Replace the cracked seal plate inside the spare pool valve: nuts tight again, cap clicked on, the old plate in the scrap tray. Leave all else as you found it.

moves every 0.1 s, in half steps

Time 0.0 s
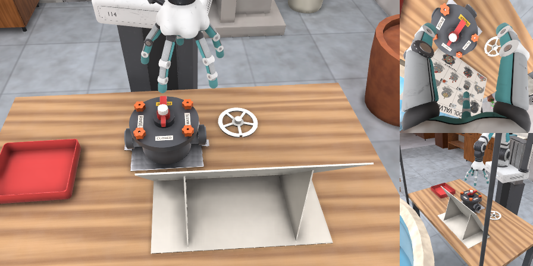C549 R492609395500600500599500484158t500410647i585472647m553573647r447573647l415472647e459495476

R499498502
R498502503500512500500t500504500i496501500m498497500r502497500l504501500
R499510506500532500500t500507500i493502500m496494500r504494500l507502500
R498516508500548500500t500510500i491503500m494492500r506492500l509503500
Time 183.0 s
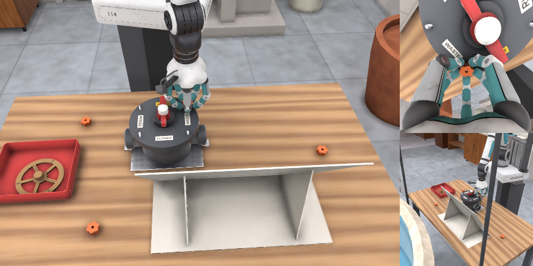C549 R493650406500600500494500600026t500479647i520494647m513517647r488517647l480494647e469502456

Rt500500499i499500499m499499499l501500499
Rt500508496i489503494m493490494r506491494l512504494
R499500502500502500500t500516491i479506487m487481487r513482487l522507486
R499498502500522500500t500522487i471509480m483475480r518476480l530510479
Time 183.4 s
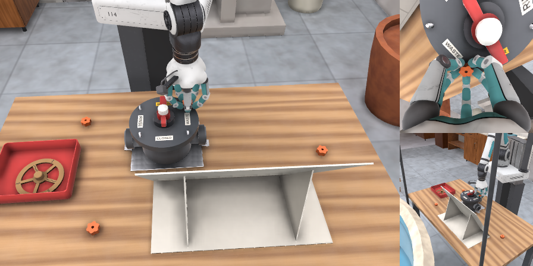C549 R493650406500600500494500600023t500481647i518495646m512516647r489515646l481493647e469502456

R499498502499548502500
R498498503499576502500t500516491i478506486m486482486r513482486l522508486
R498496503498594499500t500514492i480505488m486484488r511483488l520508488
R496496502498604499500t500515492i479506487m485483487r512482487l521508487
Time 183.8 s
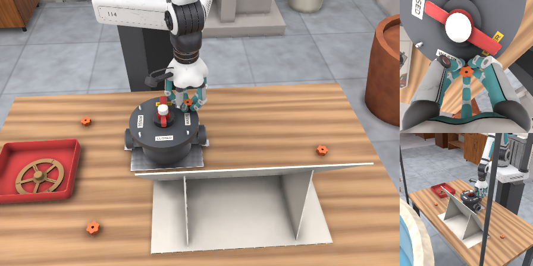C549 R493650406500600500542501591022t500481646i518495646m512515646r490515646l482494646e469502456

R497498501500606500500t500518489i476507484m484481484r514480484l524509484
R499498502501606498500t500520488i472508481m482477481r517476481l528510480
R499496502500606500500
R499496502500606500500i472507481
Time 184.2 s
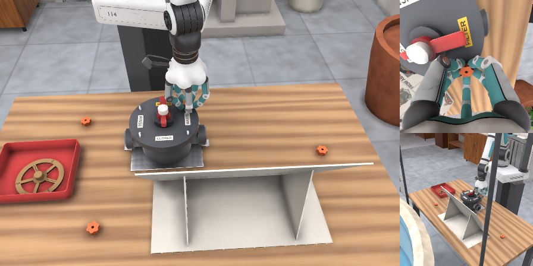C549 R493650406500600500594500535022t500482646i517495646m512515646r489515646l482494646e469502456

R499498502500606500500
R499496502498608499500
R499496502500608500500
R497498501500606500500
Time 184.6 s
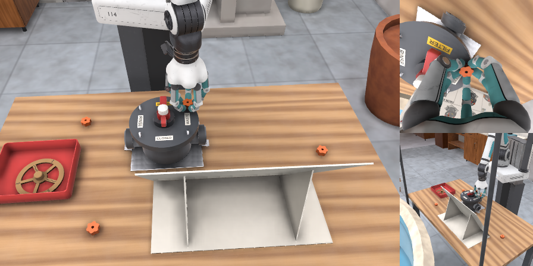C549 R493650406500600500591500458021t500482646i517495646m512515646r489515646l482494646e469502456

R497498501500606500500
R499496502498606499500m481478481l527511481
R497496501498606499500
R497498501500606500500
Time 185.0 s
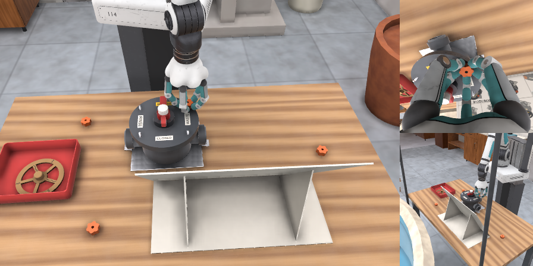C549 R493650406500600499535500406021t500482646i518495646m512515646r490515646l482494646e469502456

R497498501501606498500
R497496501498606499500
R497498501498606499500
R497498501500606500500
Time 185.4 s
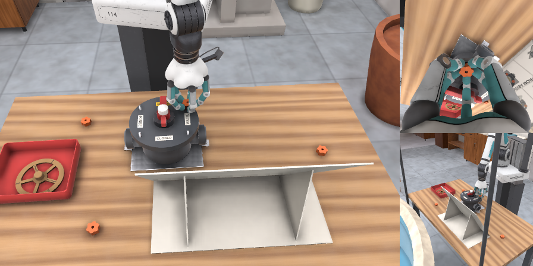C549 R493650406500600499459499409021t500482646i518495646m512515646r490515646l482494646e469502456

R497496501500608500500
R497498501500608500500i472507481m480479481r516476481l527512481
R497498501498606499500
R496498502500606500500
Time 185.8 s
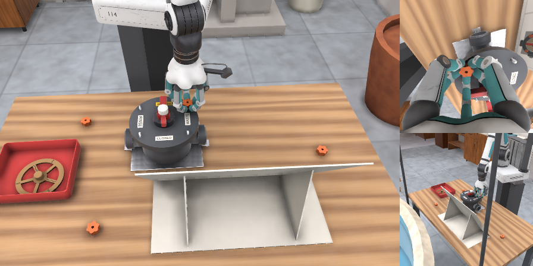C549 R493650406500600500407500464021t500482646i517495646m512515646r489515646l482494646e469502456

R496498502500606500500
R496498502500606500500i474506483m482479483r516477482l526511482
R496498502498594499500t500510495i487503493m490490493r508488493l513506493
R498498503500576500500t500499500i499500500m500499500r501500500l501500500
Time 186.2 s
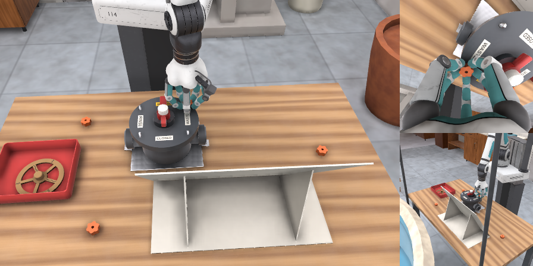C549 R493650405500600500407500537022t500481646i518495646m512515646r489515646l482494646e469502456

R498496503500550500500i501500500m500501500r500501500l499500500
R499496502500522500500
R499494502500490500500t500500499i500500499m500501499r499500499l500500499
R497492501500464500500t500499499i501500499m500501499r499500499l499500499
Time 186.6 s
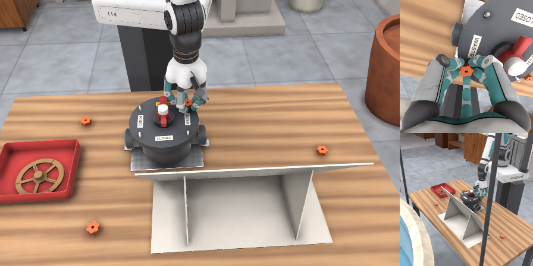C549 R493650406500600500416500554026t500479647i520494647m513517647r488517647l480493647e469502456

R497492501500436500500t500495499i505499499m502504499r497504499l496499499
R498494503500410500500t500494500i506498500m503504500r496505500l494499499
R498498503500396500500t500496500i504498500
R499500502500394500500r498502501l498499501
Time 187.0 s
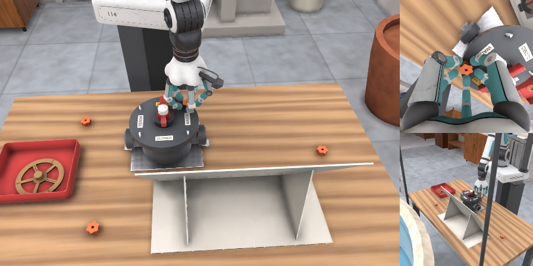C549 R493649406500600500400500507035t500474646i524493646m515520646r485520646l476492646e469502457

R499500502500392500500m500501500
R499498502500392500500
R499498502500392500500
R497498501500394500500t500500501
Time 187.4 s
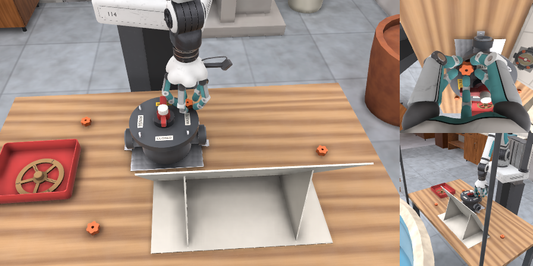C549 R493649406500600500432500427037t500474646i525492646m515521646r484522647l475491647e469502457

R497498501500394500500
R498498503500392500500
R498498503500392500500
R499498502500392500500
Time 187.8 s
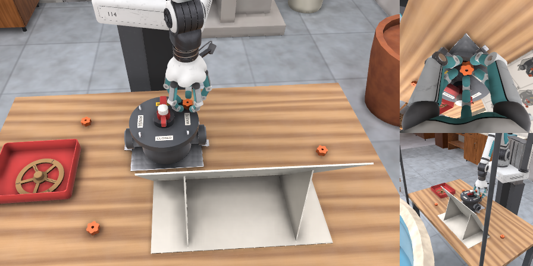C549 R493649406500600500504500400037t500474647i525492646m515521646r484522647l475491647e469502457

R499498502500394500500
R499498502500394500500
R499498502500392500500
R497498501500392500500
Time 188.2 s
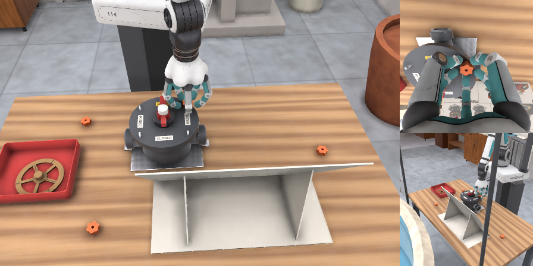C549 R493649406500600500573500432037t500474647i525492646m515521646r484522647l475491647e469502457

R497498501500392500500
R499498502500392500500
R499498502499392502500
R499498502499394502500
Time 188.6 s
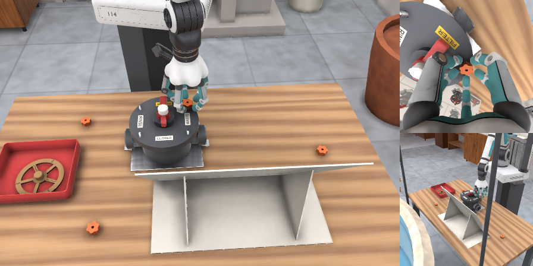C549 R493649405500600500600500505037t500474647i525492646m515521646r484522647l475491647e469502457

R498498503500394500500
R498498503500392500500
R497498501500392500500
R499500502500394500500
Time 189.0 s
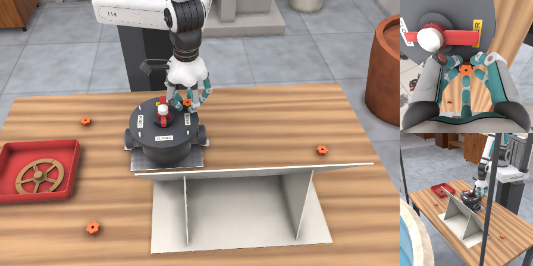C549 R493649406500600500567500574037t500474647i525492646m515521646r484522647l475491647e469502457

R499502502500394500500
R499502502500402500500t500504500i498501501m499498501r502497500l504502500
R497502501500422500500t500506500i495502501m497495501r504494500l507503500
R497502501500448500500t500506500i492503500m495492500r506492500l506502500
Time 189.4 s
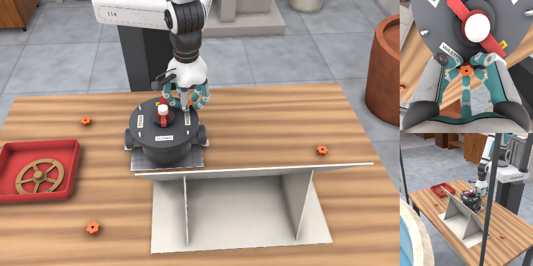C549 R493650406500600500504500600032t500477647i523493647m515520647r485519647l477493647e469502457

R499500502498474499500t500506500i494502500m496495500r504495500l506502500
Rt500501499i494502499m496495499r501499499l506502499
Rt500508496i491503495m493491494r507491494l510504494
Rt500514492i482505489m488483488r512484488l518507488
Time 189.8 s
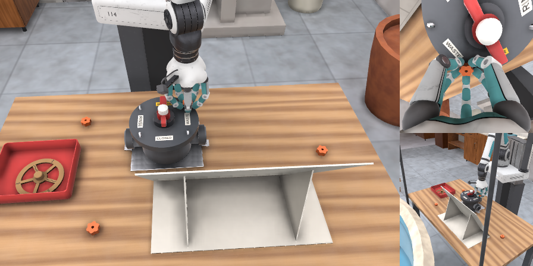C549 R493650406500600499492501600025t500479647i518494647m512516648r488516647l481493648e469502457

Rt500516491i480506487m486481486r514482487l521508486
R499498502500504500500t500517490i478507485m485480484r514480485l523508485
R499498502500522500500t500520488i475508482m483477481r516477482l526510482
R499498502500544500500i474508482m483476480
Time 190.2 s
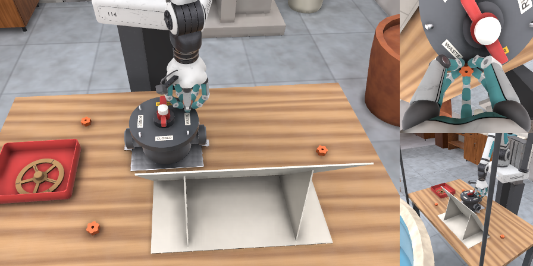C549 R493650406500600500499500600022t500481646i517495646m511516647r489515646l482494646e469502456

R499496502500572500500t500520488
R499496502500596500500
R499498502498606499500t500521487i473509480m483474479r517475480l528510480
R499496502498608499500t500524484i469510476m481471474r519472476l532511475
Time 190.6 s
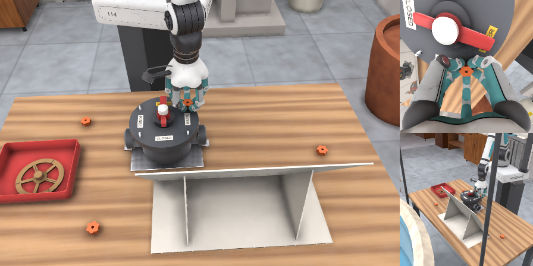C549 R493650406500600500559501581022t500481646i517494646m511516647r489515646l483494646e469502456

R499496502500608500500t500527482i466512472m479468470r521469472l535513471
R497496501501608498500t500528481i465512471m478468469r521469471
R496496502501608498500r520469471
R498496503500608500500
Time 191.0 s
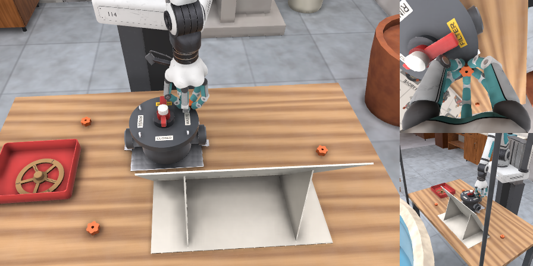C549 R493650406500600500599500515021t500481646i517495646m511516646r490515646l483494646e469502456

R499496502500608500500m479468469
R499496502500608500500
R499496502498608499500
R499496502498608499500
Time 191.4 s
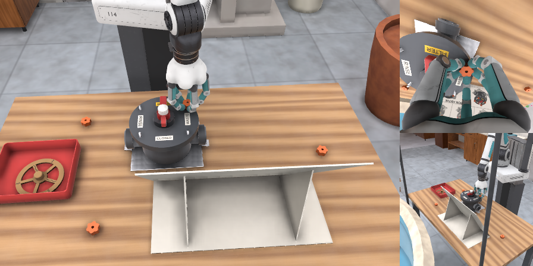C549 R493650406500600500580500440021t500481646i517495646m511516646r490515646l483494646e469502456

R499496502500608500500
R499496502500608500500
R499496502500604500500
R497496501498590499500
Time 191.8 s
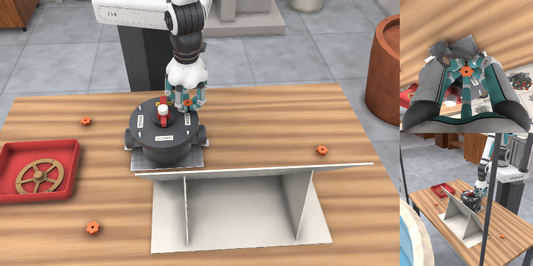C549 R493650406500600500515500401021t500481646i517495646m511516646r490515646l483494646e469502456

R497496501498578499500m480467469l534514471
R499496502500572500500
R497496501500572500500t500527482i466511472m480467470r519469473l533514472
R497496501500572500500t500521487i472510479m484473478r514474480l527511480
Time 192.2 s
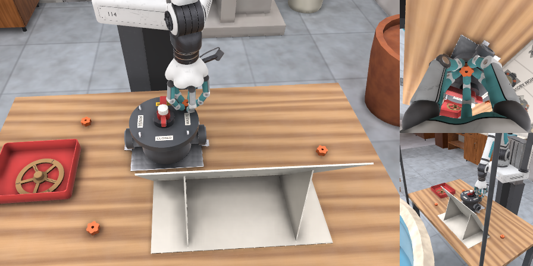C549 R493650406500600500460500408021t500481646i517494646m512515646r491516646l483495646e469502456

R497496501498570499500t500520488i474511481m484475480r512474482l526510482
R497496501498570499500t500522487i473514479m481475478r511471480l529507480
R499496502500572500500i474516479m480476478l530505479
R499496502500572500500t500524484i470517475m477474474r512468476l533506475
